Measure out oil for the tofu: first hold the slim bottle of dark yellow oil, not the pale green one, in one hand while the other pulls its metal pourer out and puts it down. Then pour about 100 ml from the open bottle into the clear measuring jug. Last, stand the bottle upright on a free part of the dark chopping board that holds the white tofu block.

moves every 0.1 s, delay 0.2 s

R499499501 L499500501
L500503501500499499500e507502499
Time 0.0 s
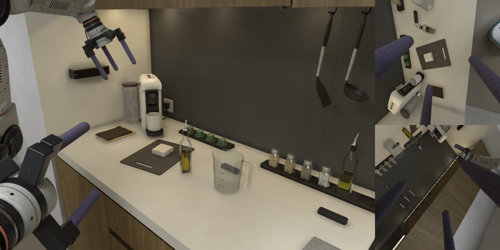C521 R453558358511507599401507511116e382586228 L437552522543590506447530421116e383496424

L503508501499498498500e515504498
L508517502497496496500e525507498
L513527504496493494500e533509498
L517536505496491493500e539513499
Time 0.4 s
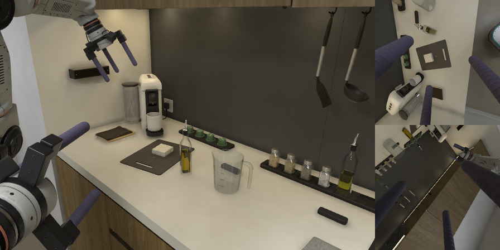C521 R453558358511507599401507511116e382586228 L440557522546589505450530419116e390497424

L520541506495490491497e536513502
L521544506495489490500e525510507
L521545506494488490495e517506511
R497499500 L521544506494488490500e515505514
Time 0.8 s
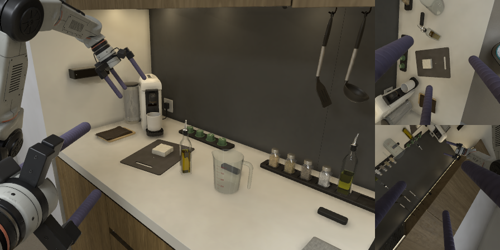C521 R454558358511507599401507511116e382586228 L449575524556583506467529410113e404502425

L521544506495488489500e515505517
L521544506495489489500e514506520
L522545505494489490500e514507524
L522545506494488490500e515507527
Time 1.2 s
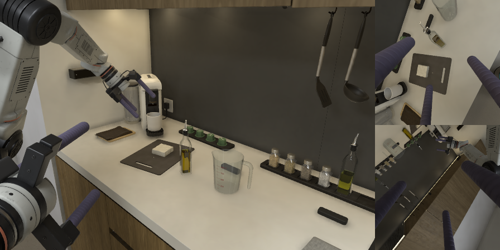C521 R453558358511507599401507511116e382586228 L459594527567574510488524404111e410504433

L522544506495488490497e516509529
L521544505495489490500e516512532
L521544505494489489496e517516535
L521544506494489489500e519519536
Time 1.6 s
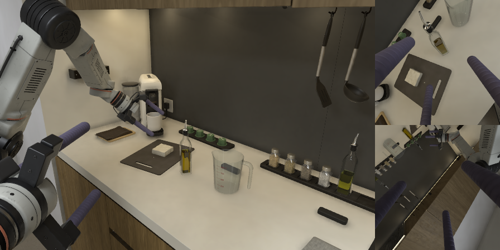C521 R453558358511507599401507511116e382586228 L469615530574565517508516402111e417509446

L521543506495489490500e520522536
L519538505495490491500e517522532
L515530504496492492500e514521526
L511520502497494494500
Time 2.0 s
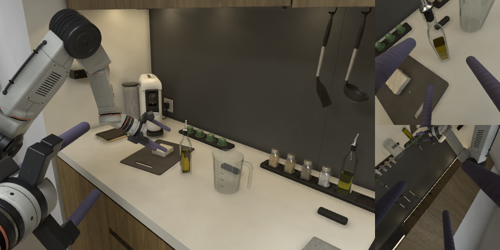C521 R453558358511507599401507511116e382586228 L478634532579556524526505404107e425518462

L507512500498496496500
L504505500
L501501500
hold
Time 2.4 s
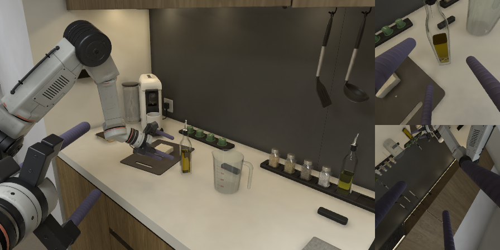C521 R453558358511507599401507511116e382586228 L482641533581552528532500405107e428523467

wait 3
L499498500
hold
hold
L500500500
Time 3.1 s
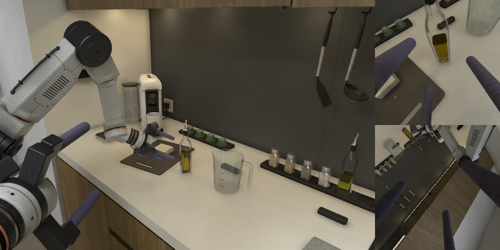C521 R453558358511507599401507511116e382586228 L482641533581551528532500405107e428523467

L505503502
L512507504500500500497
L520512507
L526515508e516520505
L525516508e516521504
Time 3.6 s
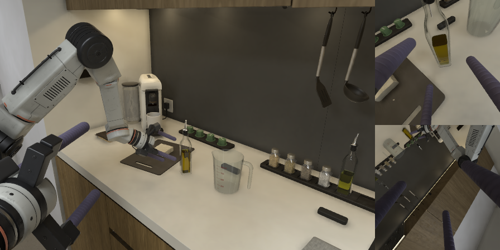C521 R453558358511507599401507511116e382586228 L486643534581551528532500405107e430526469

L522514507500500499493e513519504
L517510506
L514507504500500500493
L511506504
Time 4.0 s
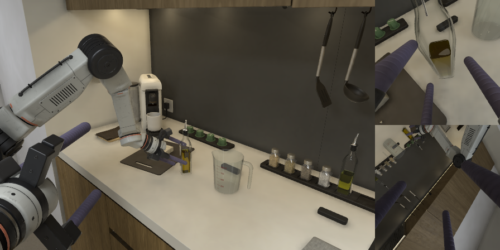C521 R453558358511507599401507511116e382586228 L497650538581551527532500405097e436534471

L509506503
L505503502
hold
hold
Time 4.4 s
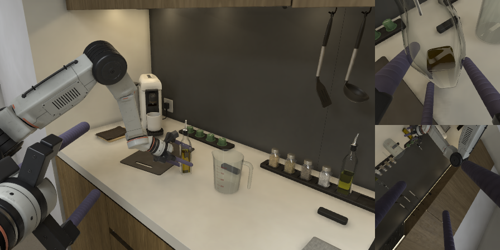C521 R453558358511507599401507511116e381586228 L502653539581551527532500405090e438537472

R498499500 L499498500500500500460
L499498500500500500460
L499499500500500500460
L499499500500500500460
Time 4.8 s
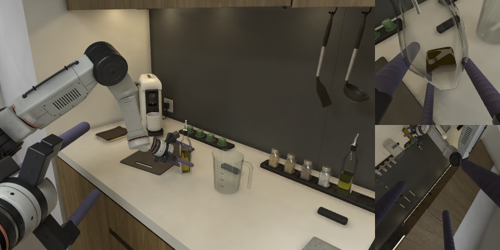C521 R453558358511507599401507511116e382586228 L503653540581551527532500405090e438537472

L499499500500500500460
L499499500500500500490
L499499500500500500490
L499499500500500500490
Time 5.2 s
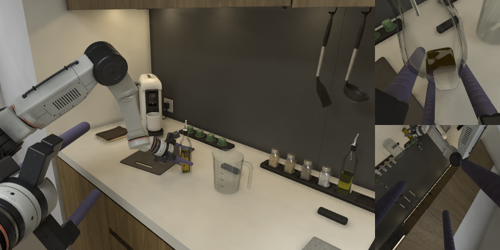C521 R453558358511507599401507511116e382586228 L503653540581551527532500405067e438537472

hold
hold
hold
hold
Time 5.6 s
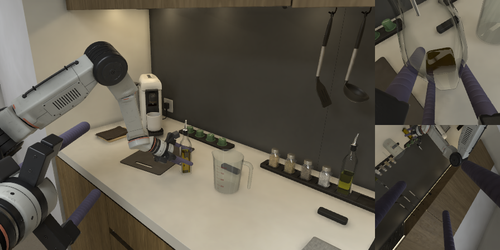C521 R453558358511507599401507511116e382586228 L503653540581552527532500405067e438537472

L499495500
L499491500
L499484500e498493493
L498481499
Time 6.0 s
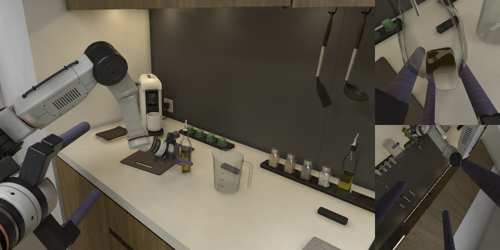C521 R453558358511507599401507511116e382586228 L503653540581552527532500405067e437536472

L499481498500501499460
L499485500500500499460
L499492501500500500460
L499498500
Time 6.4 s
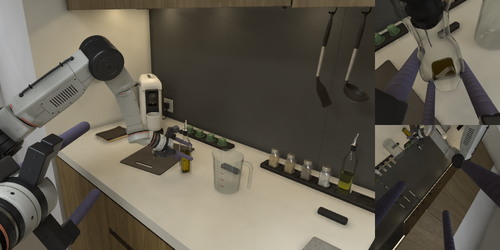C521 R453558358511507599401507511116e382586228 L502645540581551527532500405069e435531469

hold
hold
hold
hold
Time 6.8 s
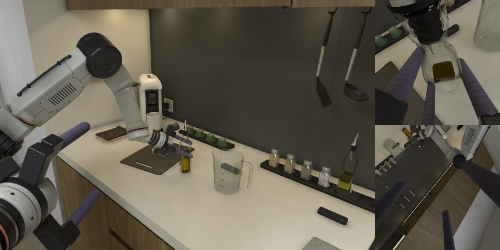C521 R453558358511507599401507511116e382586228 L502644540581552527532500405068e434531469

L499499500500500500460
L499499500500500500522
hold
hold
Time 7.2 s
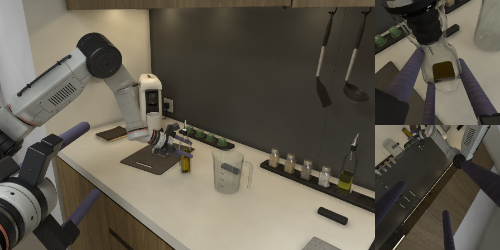C521 R453558358511507599401507511116e382586228 L502644540581552527532500405066e435531469

hold
L499504500500499499500
L498513500500498499500
L498519500500498500500e511515501
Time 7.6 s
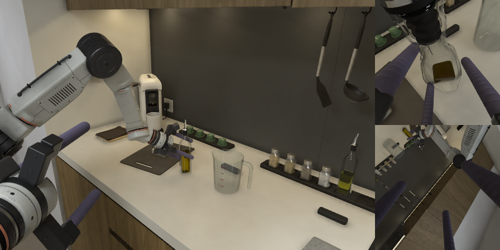C521 R453558358511507599401507511116e382586228 L502645540581551527532500405089e435531469

L498519500500497500500e509514503
L499513500e503508507
L498505500e500503505
Le500501501
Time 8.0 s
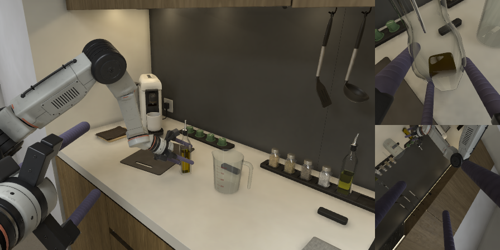C521 R453558358511507599401507511116e382586228 L502653540580551530536500407089e437536471

hold
L499499500500500500460
L500499500500500500460
L499499500500500500460
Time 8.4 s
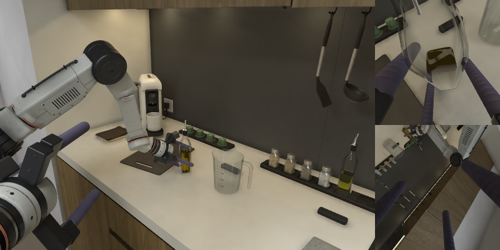C521 R453558358511507599401507511116e382586228 L502653540580551531536500407089e437536472

L499499500500500500460
L499499500500500500460
L499499500500500500490
L499497500500500500490
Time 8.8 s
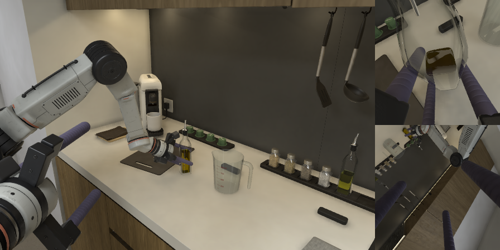C521 R453558358511507599401507511116e382586228 L502653540580551531536500407067e437536472

L499493500500500500490
L499487500
L498482500
L498480500
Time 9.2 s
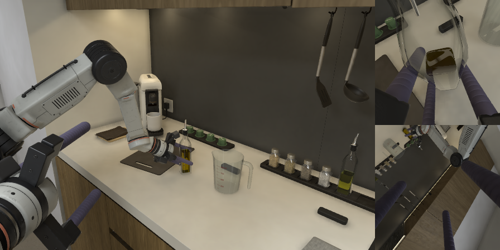C521 R453558359511507599401507511116e382586228 L502652540580552531536500407067e436534471

L499481499
L499487499
hold
L499498500
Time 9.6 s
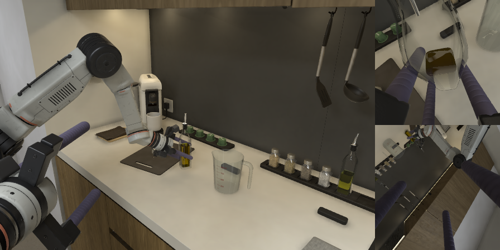C521 R453558358511507599401507511116e382586228 L502645540580551531536500407067e433530469

hold
hold
R501501505499500498500 L500498493500501500500
R505503511497501497491 L502498486500503500500
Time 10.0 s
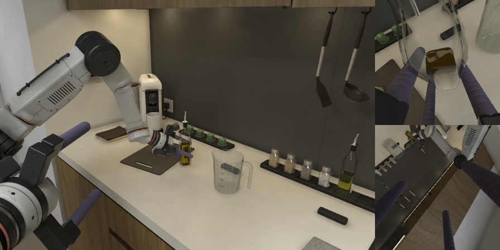C521 R453558358511507599401507511116e382586228 L502644540580552531536500407067e433529469

R512506520495501495500 L505498479500504499500e504500490
R518509528494501492483 L507498473500506499500
R523512536492502490500 L509499468500507500500
R524513541490503489491 L510498464500508500500
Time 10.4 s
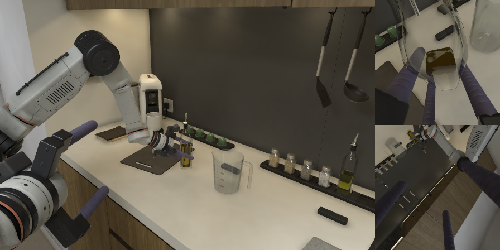C521 R457561365512512599402514511101e395588232 L504644533582551527531500405067e434529465

R525512543490503488500 L510498462500508500500e503497485
R525513542490503488491 L509498461499508500500e504498485
R526513542490503488500 L509497460499509500500e503499486
R526513542490503488492 L509497461500509500500
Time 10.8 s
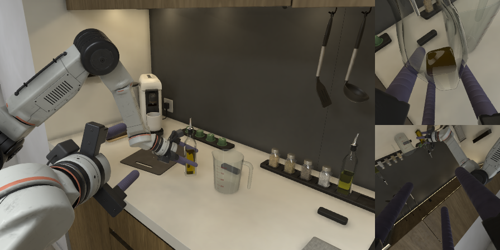C521 R469567384518523596406532510085e416583242 L509645517584551517520500402067e435527459

R526513542489503488500 L509498461500509500500
R527513541489503488491 L509498461499508499500
R527513541490504488500 L509498462500508499500e503501486
R527513541490504488492 L509498461500509500500e504502483
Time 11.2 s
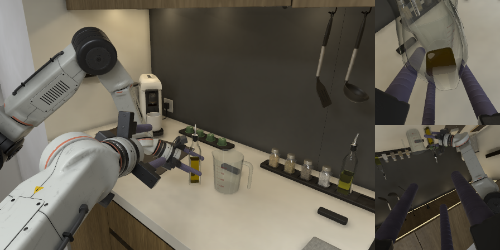C521 R481573403525534591413549506067e433574258 L514644499585552506507500400067e435525454

R527512541490503488500 L509498460500509500500e503501485
R527512541490503488491 L509497461500508500500e502501487
R527512541490503488500 L509498461499508500500e503502487
R525511539491503488496 L508498463499508500500e503503488
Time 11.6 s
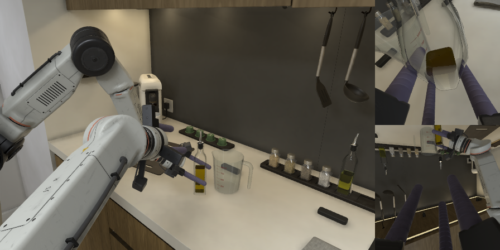C521 R494579422535542584423564500050e445564278 L518644482586551495494501400067e436525446

R521509532492503490500 L507498468500508500500e503503489
R517506524494502492500 L506497472500506500500
R511503515496502495500 L503497479500504499500
R506501508498501497500 L501497485500503499500
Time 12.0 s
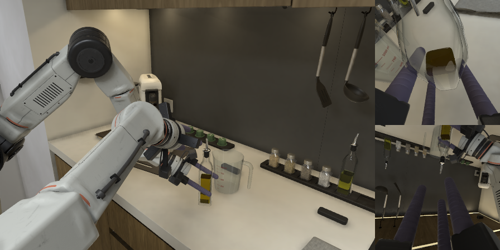C521 R504585439544547577434575492042e450559296 L523645467584552485482500402067e436525441

R502499503499501498500 L500497492
R500499500500501499497
hold
hold
